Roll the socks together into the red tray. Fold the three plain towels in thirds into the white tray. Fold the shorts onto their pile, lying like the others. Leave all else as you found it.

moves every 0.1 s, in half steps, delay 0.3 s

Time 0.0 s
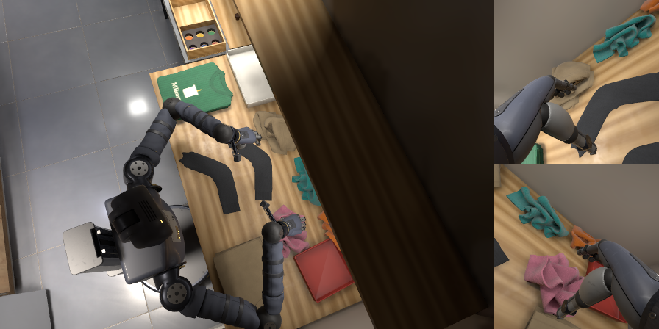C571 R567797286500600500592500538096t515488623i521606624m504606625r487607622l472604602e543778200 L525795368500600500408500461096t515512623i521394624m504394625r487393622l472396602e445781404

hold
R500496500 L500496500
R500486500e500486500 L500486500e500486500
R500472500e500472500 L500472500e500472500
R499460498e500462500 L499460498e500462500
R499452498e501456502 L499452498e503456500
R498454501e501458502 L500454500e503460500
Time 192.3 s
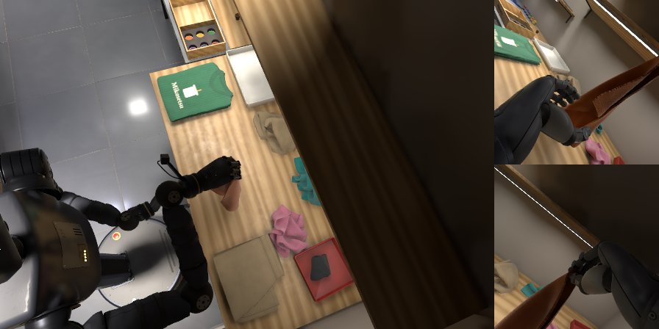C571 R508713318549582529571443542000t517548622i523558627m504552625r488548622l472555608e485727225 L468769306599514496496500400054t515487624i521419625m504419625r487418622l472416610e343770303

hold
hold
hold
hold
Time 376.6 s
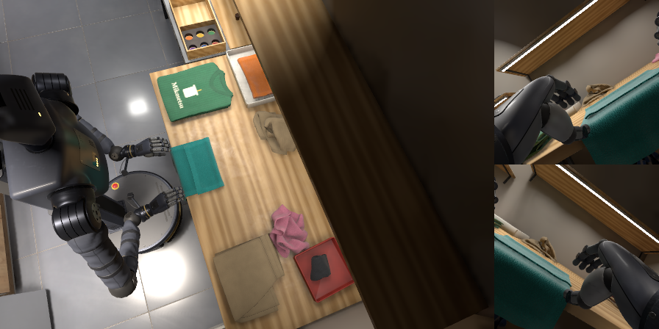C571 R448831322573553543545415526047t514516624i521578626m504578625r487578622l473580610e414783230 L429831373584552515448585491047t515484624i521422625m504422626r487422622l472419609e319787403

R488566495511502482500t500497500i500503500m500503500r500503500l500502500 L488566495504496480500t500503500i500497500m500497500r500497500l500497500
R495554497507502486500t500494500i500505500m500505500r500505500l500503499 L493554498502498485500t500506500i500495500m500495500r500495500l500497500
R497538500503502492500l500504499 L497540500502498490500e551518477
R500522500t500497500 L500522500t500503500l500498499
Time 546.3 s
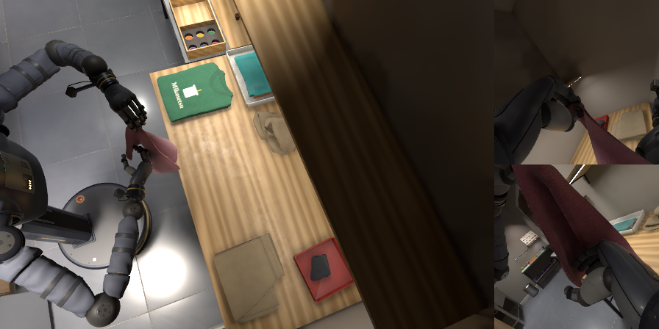C571 R413759344439518577576488563035t515522625i521572625m504572625r487573622l473575609e414746214 L431712349547569445455572553000t516453621i521443625m503444624r487448622l473446609e345735432

hold
Rt500501500i500499500m500499500r500499500l500499500
hold
R497498500t500505499i500498500r500494500l500494500
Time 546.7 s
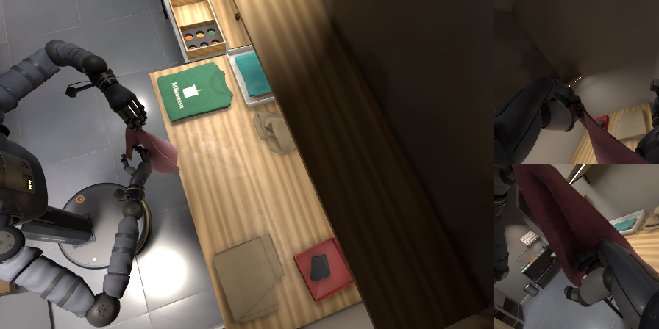C571 R413759344439518577576488563035t515522625i521572625m504572625r487573622l473575609e414746214 L431712349547569445455572553000t516453621i521443625m503444624r487448622l473446609e345735432

Rt501518496i500491498m500496499
R497498500t500504500i500495500m500496500r500495500
R496498501t500500501i500496500m500496500l500498500
Rt499498502i500498501m500497501r500495500l500495500
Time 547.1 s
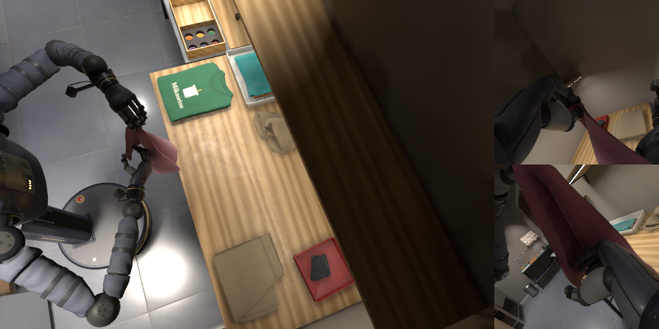C571 R413759344439518577576488563033t515523624i521571625m504571625r487571622l473573609e414746214 L431712349547569445455572553000t516453621i521443625m503444624r487448622l473446609e345735432

R496498501i500496500m500496500r500496500
Rt500504500i500496500m500496500r500495500l500494500
R497498500t500505500i500495500m500495500r500496500
R497498500t500505500i500496500m500496500r500495500l500495500
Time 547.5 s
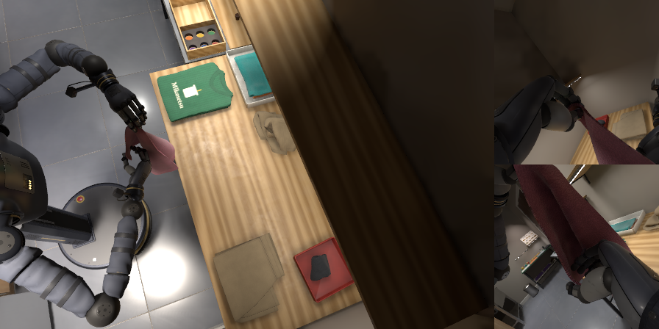C571 R413759344439518577576488563021t515529624i521565625m504567625r487565622l473567609e414746214 L431712349547569445455572553000t516453621i521443625m503444624r487448622l473446609e345735432

R497498500t500504500i500495500m500495500r500496500l500496500
Rt500503500i500496500m500495500
Ri500499500m500499500r500497500l500497500
Rt502518493i499491496m500496498r500496500l500496500
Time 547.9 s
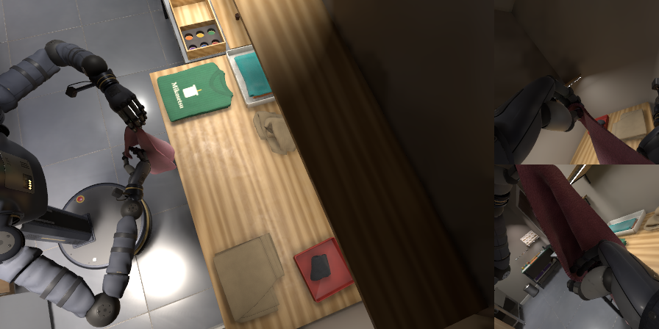C571 R412759344439518577576488563010t515535625i521559625m504561625r487559622l473561609e414746214 L431712349547569445455572553000t516453621i521443625m503444624r487448622l473446609e345735432

R498500501t504532484i499483492m500492496r500496500l500496500
Rt506538477i499478490m501489495
Ri498479490
hold
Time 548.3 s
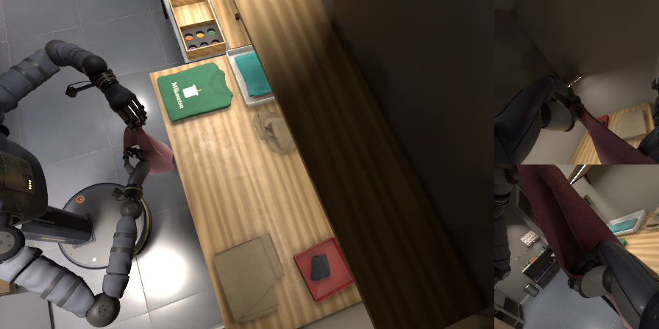C571 R412759344439518577576488563001t515540624i521556625m504557625r487555622l473556610e414746214 L431712349547569445455572553000t516453621i521443625m503444624r487448622l473446609e345735432

Rt505536478i498478490r500499500
Rl500499500
hold
Rr500499500
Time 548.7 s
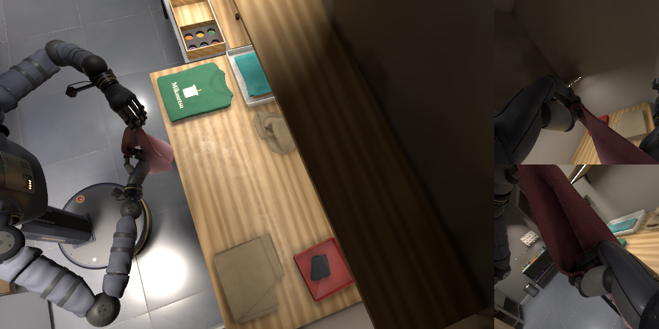C571 R412759345439518577576488563000t516543623i522555625m505555624r487552622l473554609e414746214 L431712349547569445455572553000t516453621i521443625m503444624r487448622l473446609e345735432

hold
hold
hold
hold
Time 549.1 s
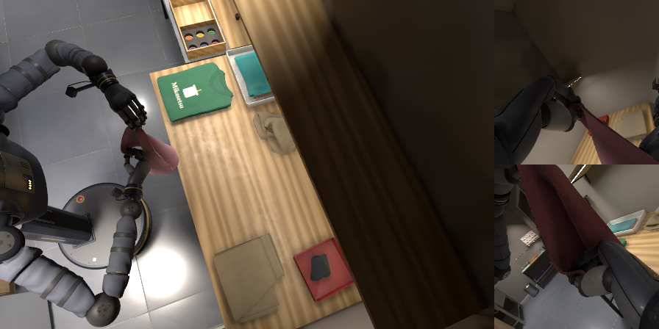C571 R412759345439518577576488563000t517543623i523555625m505555624r487551622l473553609e414746214 L431712349547569445455572553000t516453621i521443625m503444624r487448622l473446609e345735432

hold
hold
hold
hold
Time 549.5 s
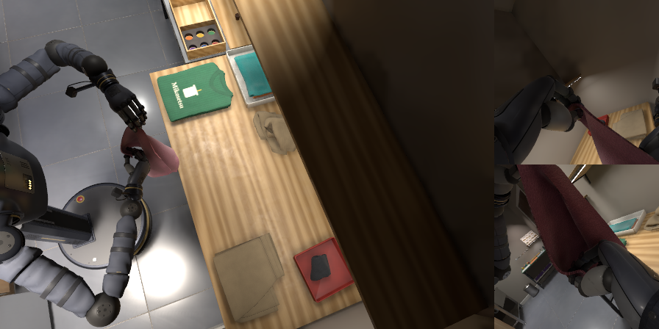C571 R412759345439518577576488563000t517543623i523555625m505555624r487551622l473553609e414746214 L431712349547569445455572553000t516453621i521443625m503444624r487448622l473446609e345735432

hold
hold
hold
hold
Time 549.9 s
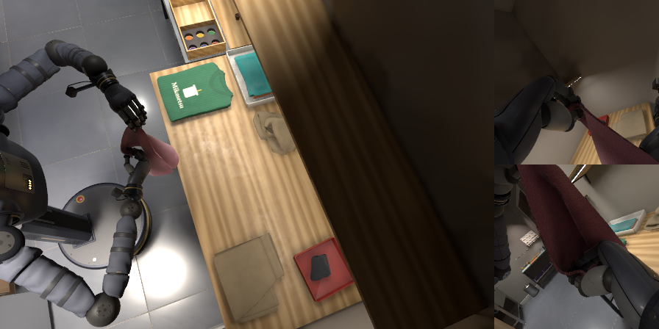C571 R412759345439518577576488563000t517543623i523555625m505555624r487551622l473553609e414746214 L431712349547569445455572553000t516453621i521443625m503444624r487448622l473446609e345735432

hold
hold
hold
hold
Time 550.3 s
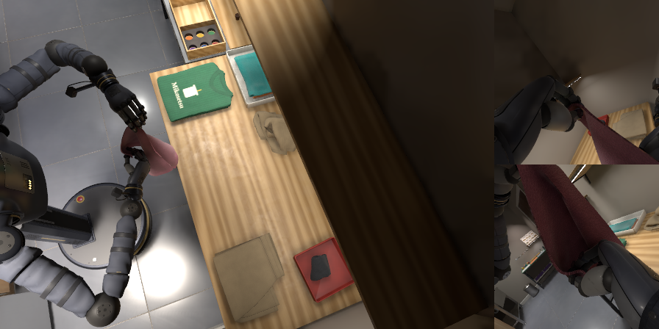C571 R412759345439518577576488563000t517543623i523555625m505555624r487551622l473553609e414746214 L431712349547569445455572553000t516453621i521443625m503444624r487448622l473446609e345735432

R502498496499502496500 L497500503500498500500
R508498493496504493500 L497502505500494500500
R514496488492508488500 L495502510500490500500
R517496486490510485500 L493504514501486502500
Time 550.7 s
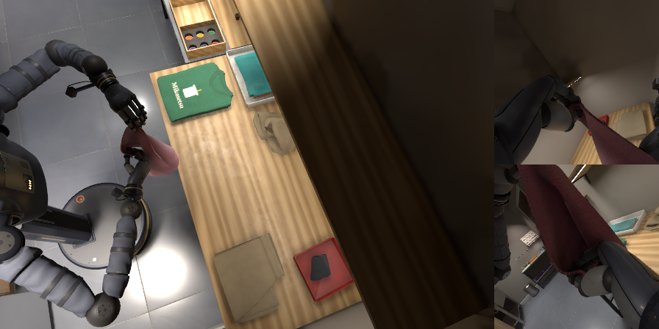C571 R412759345439518577576488563000t517543623i523555625m505555624r487551622l473553609e414746214 L431712349547569445455572553000t516453621i521443625m503444624r487448622l473446609e345735432

R520496483487510482500 L492506518501482502500
R522496483487512479500m500491495 L490506519500482500500
R522494483486512478500i496478489 L492506518500482500500
R522494483486512478500 L493510517501480502500
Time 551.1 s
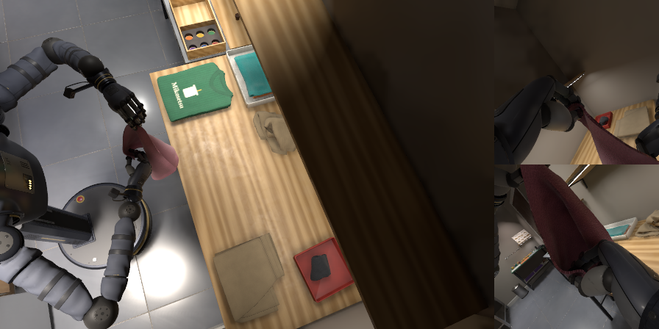C571 R415758342445527579579485560000t517543623i523555625m505555624r487551622l473553609e415741211 L430713351550570449451572550000t516453621i521443625m503444624r487448622l473446609e341734434

R521492482486512478500e505444490 L493512517501480502500
R520494483484514479500 L492512515501482502500e482500507
R519494486484514479500 L493512517501482502500
R518494487486512478500 L493512517501480502500
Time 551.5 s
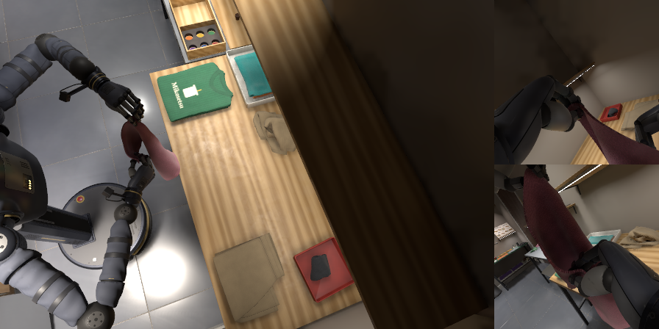C571 R420758339458543580581478555000t517544623i523555625m505555624r487551622l473553609e416731209 L429715356557570457444571542000t516453621i521443625m503444624r487448622l473446609e336732437

R518492487486512478500 L492514515501480502500
R515492487484512479500 L493514514501480502500
R515494487484512479500 L495514512501480502500
R515494490486512478500 L495514512500482500500
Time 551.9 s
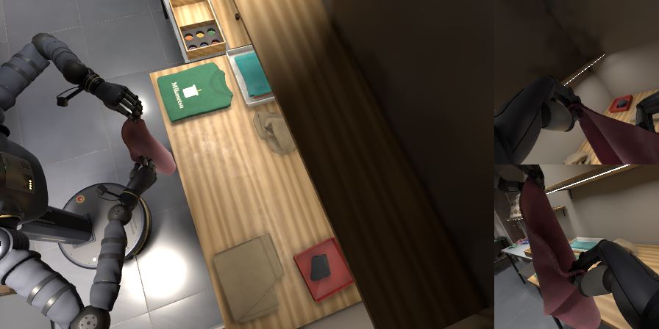C571 R425757336474557578582470549000t516544623i523555625m505555624r487551622l473553609e417721208 L427717359562571466438570534000t516453621i521443625m503444624r487448622l473446609e333734438

R515490490486512478500 L495516512501482502500
R513486491487512479500 L495516515501482502500
R514484488487514479500e505468509 L493518514500482503500
R514480488486514478500e506466513 L493520514500482503500
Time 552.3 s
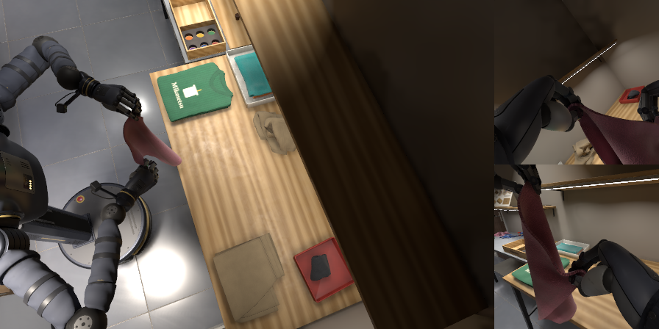C571 R429756333491568573580462545000t517544622i523556625m505555624r487551622l473553609e417715208 L426720363565572476433570525000t516453621i521443625m503444624r487448622l473446609e332737437

R515476490486512478500e505472514 L495520512501482502500
R513474491484512479500e505476512 L496522514501482502500
R515474490484514479500e506474516 L495524512500482500500
R513472491486514478500e507472518 L495524512500482500500
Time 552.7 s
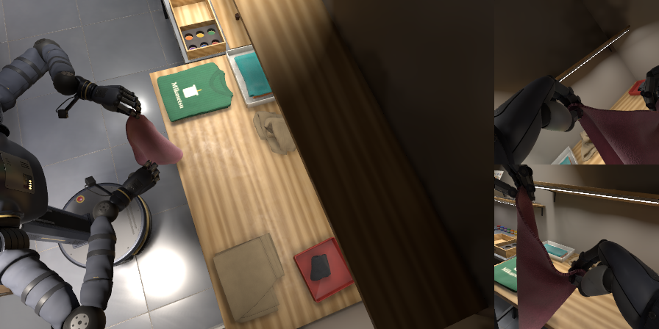C571 R433753330509575566578453542000t517544622i523556625m505555624r487551622l473553609e418709210 L425724366567573485429569516000t516453621i521443625m503444624r487448622l473446609e331740437

R511472491486512478500 L494524511501482502500
R509474492487512479500 L495526510500482503500
R509478495487512479500m500490495 L497528508500482503500
R507480496484514479500 L498530507501482502500
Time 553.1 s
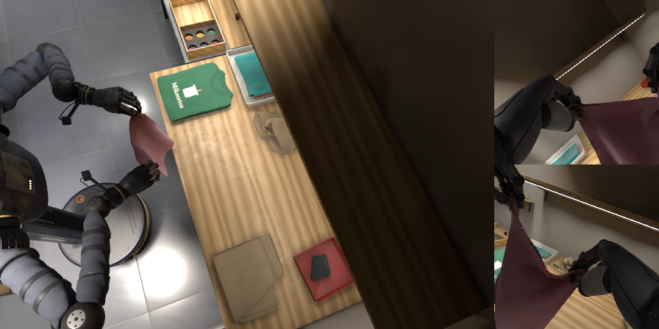C571 R437747327528578556574445540000t517544622i523556625m505555624r487551622l473553609e419703213 L424729369568573494427568506000t516453621i521443625m503444624r487448622l473446609e331744435

R506484498484514479500 L500534506501482502500i498523489
R504490499487512479500 L500536506501482502500
R504500499489508488500e509482532 L501538504500488503500
R503508500492504497500 L501538502498494507500
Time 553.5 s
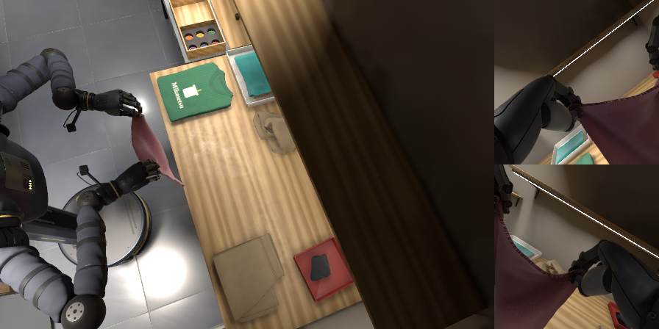C571 R439743326543578546569439539000t516545622i523556626m505555624r487551622l473553609e421699219 L423735371567574502426567498000t516453621i521443625m503444624r487448622l473446609e333749433

R503518500493502504500 L501544502499496508500
R504532499494502508500 L501550502499498508500r500501500e487510501
R504544499497500508500 L503556503498500510500
R503554500497500508500 L503560503498500510500
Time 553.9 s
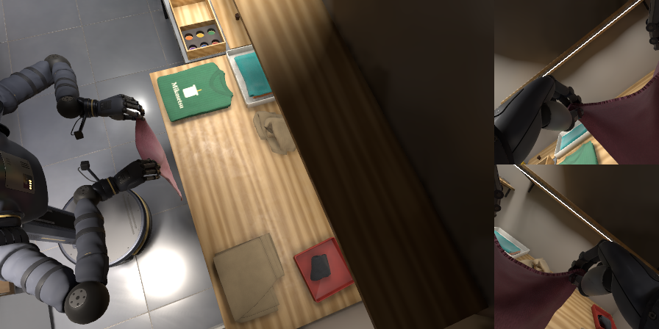C571 R441742325555576535564435540000t516545622i523556626m505555624r487551622l473553609e423695225 L423744373565576509425565490000t517453621i522443625m503444624r487448622l473446609e333754430

R503566500495500507500 L501564502498500510500
R503574500494500508500e514530517 L501568502499500508500
R503582500495500510500e513536521 L503572503499500508500
R501586502497500508500e514540519 L504572502498500510500
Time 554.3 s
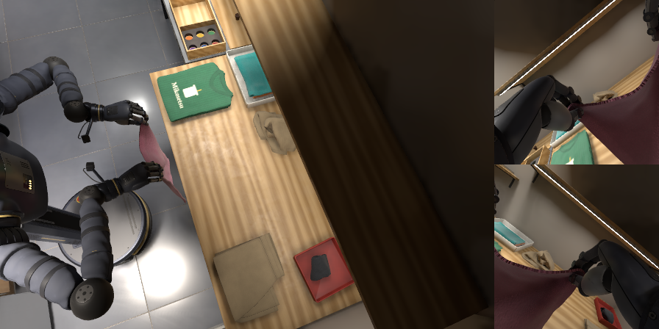C571 R441749325551580532568440542000t516545622i523556626m505555624r487551622l473553609e425699227 L423754373560580509421561488000t517453621i522443625m503444624r487449622l473446609e330757430

R500586500495500507500e512552516 L504572502498500510500
R500580500495500507500e507566505 L503564500499500508500
R502564499 L500550500500500506500
R502542499500500503500 L500532500500500503500
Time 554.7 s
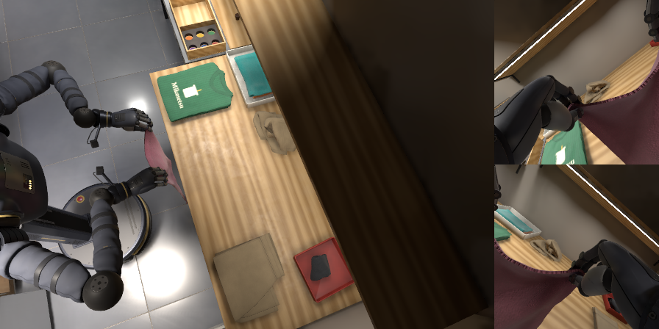C571 R442769325545584529572446544000t516545622i523556626m505555624r487551622l473553609e428707231 L424771374554584508417554488000t517452621i522443625m503444624r487449622l473446609e326761428

R500520500498500501500 L500518500
hold
hold
hold
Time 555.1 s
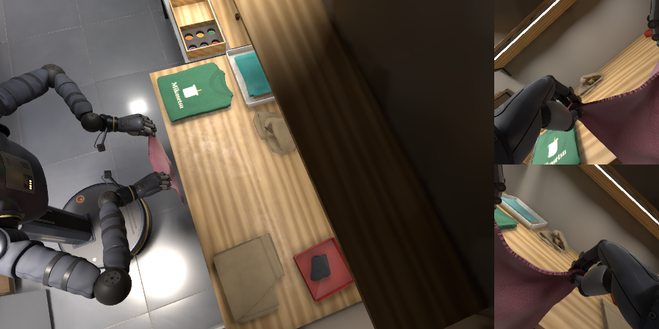C571 R442783325542586527573450546000t516545622i523556626m505555624r487551622l473553609e429718232 L424783374550586507414550488000t517452621i522443625m503444624r487449622l473446609e324764427

hold
hold
hold
B502500500
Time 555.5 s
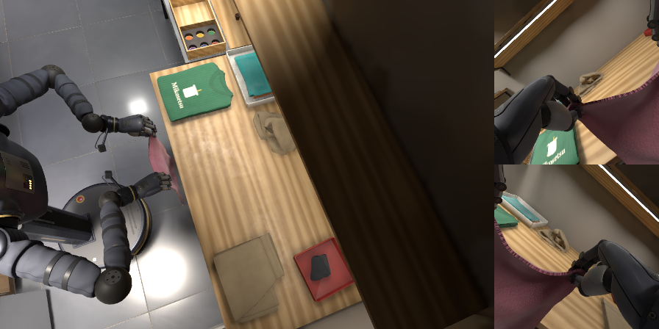C571 R442783325542587526574450546000t516545622i523556626m505555624r487551622l473553609e429719232 L424783374550586507414550488000t517452621i522443625m503444624r487449622l473446609e324765426

B509500499
R500500500 L500500500 B522500498
B537500497
B549500497
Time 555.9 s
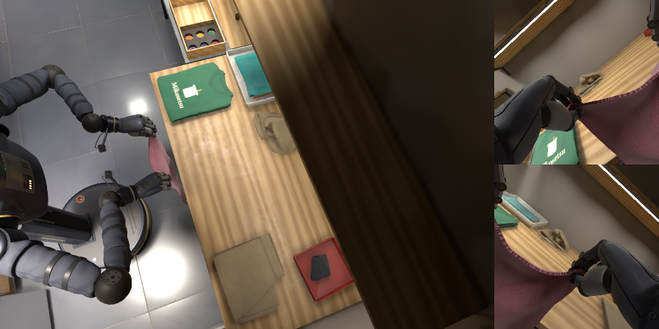C571 R442783325542587526574450546000t516545622i523556626m505555624r487551622l473553609e429719232 L424783374550586507414550488000t517452621i522443625m503444624r487449622l473446609e324765426

B556500496
B560500495
B562500494
B559500494
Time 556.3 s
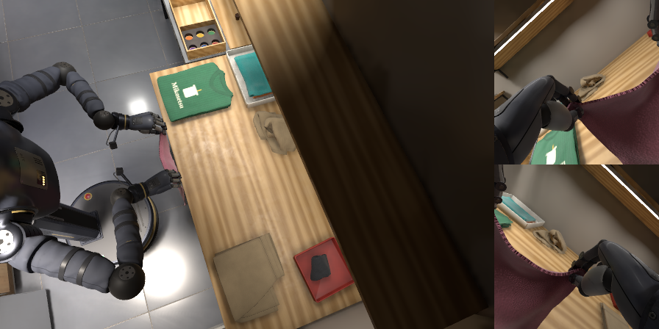C571 R455783329543587526574450545000t516545622i523556626m505555624r487551622l473553609e442719236 L438783378550586507415551488000t517452621i522443625m503444624r487449622l473446609e338765432

B552500495
B543500496
B531500497
B516500498
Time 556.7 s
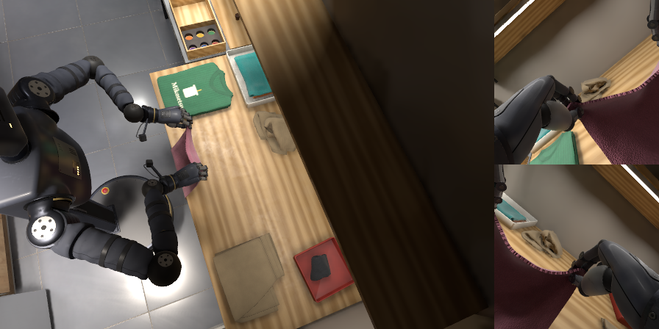C571 R480783336543587525575450544000t516545622i523556626m505555624r487551622l473553609e465719244 L464783386550586506414550490000t517452621i522443625m503444624r487449622l473446609e364765441

hold
hold
hold
hold
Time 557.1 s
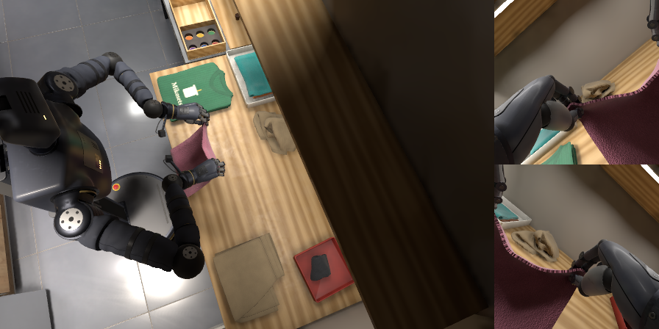C571 R494784340543587525575451544000t516545622i523556626m505555624r487551622l473553609e477719248 L478784390550587506414550490000t517452621i522443625m503444624r487449622l473446609e379765445

hold
hold
hold
hold
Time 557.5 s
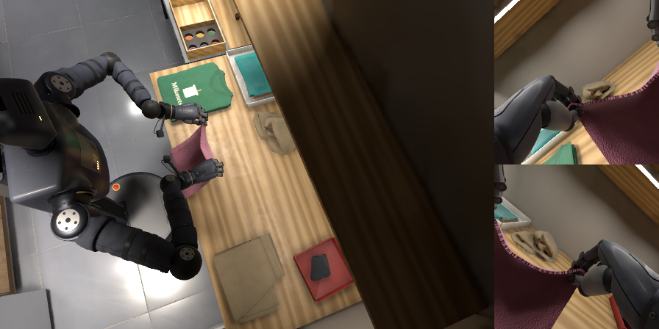C571 R493783340543587525575450543000t516545622i523556626m505555624r487551622l473553609e477719248 L477783389550586506414550490000t517452621i522443625m503444624r487449622l473446609e378765445

hold
R507506502 L505506503
R515514502 L512514505
R524522506500498500500 L518522508500498500500
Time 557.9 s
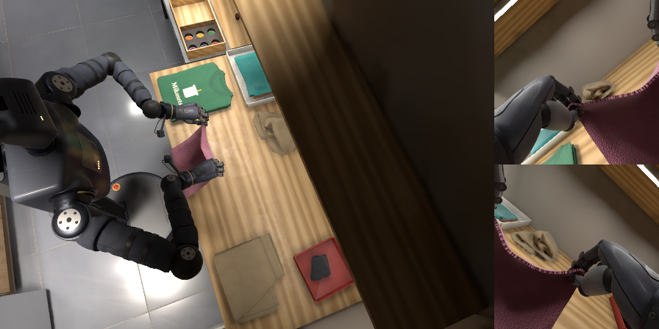C571 R493783340543587525575450543000t516545622i523556626m505555624r487551622l473553609e477719248 L477783390550586506414550490000t517452621i522443625m503444624r487449622l473446609e378765445

R531526508 L523528511
R538532510500496500500 L530532513500498500500
R542536511e503512513 L534534515500496500500
R542536511502496499500e503514513 L537536515
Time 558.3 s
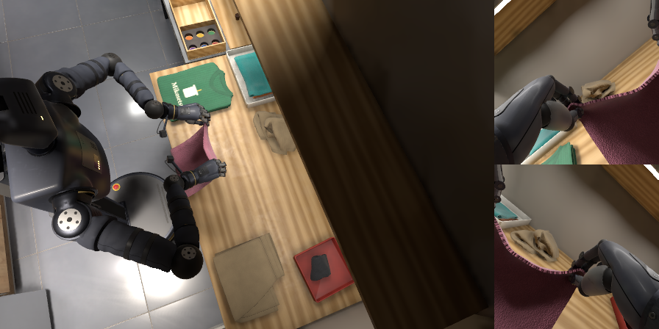C571 R496786341543587525575450544000t516545622i523556626m505555624r487551622l473553609e477720248 L479786391550586506414550490000t517452621i522443625m503444624r487449622l473446609e379766445

R542536511e505514517 L537536515500498500500
R543534513 L539536517
R542534514 L540534515
R542534514 L540534515
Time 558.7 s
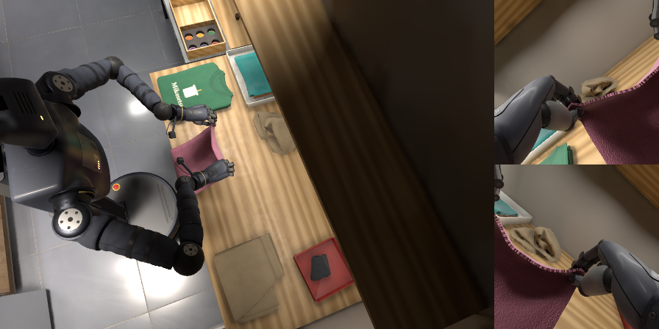C571 R505793343543587526574450546000t516545622i523556626m505555624r487551622l473553609e478723250 L486793394550587507414550488000t517452621i522443625m503444624r487449622l473446609e381768442

R542532514 L542532514e522504486
R540530513 L540530513e525502486
R535528512 L537528512
R526522509 L528522510
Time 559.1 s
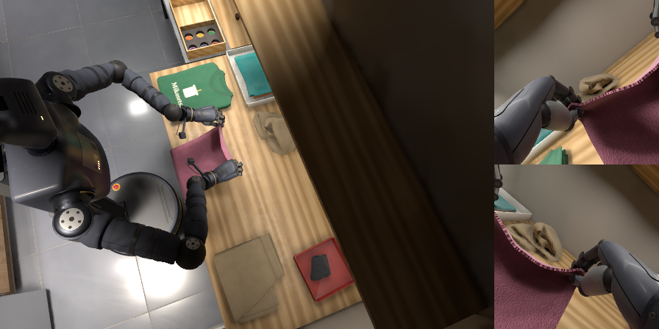C571 R514801346543586527573450546000t516545622i523556626m505555624r487551622l473553609e479727255 L495801397549587507414550488000t517452621i522443625m503444624r487449622l473446609e384770439

R517512507 L519512507
R508506503 L508504503
hold
hold
